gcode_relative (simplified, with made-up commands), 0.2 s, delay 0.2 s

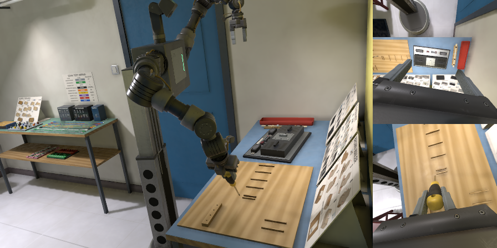R 416 -492 171, 11 52 -85, 97 -23 -2, 31. L 431 289 626, 0 0 -100, 44 90 0, 110. Base. Camera 604 -1551 738, -28 91 -30, 96 25 -15

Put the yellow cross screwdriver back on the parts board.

T1 G91 G1 X0.3 Y-0.1 Z-0.8 A0.0 B0.0 C0.0 S17.8
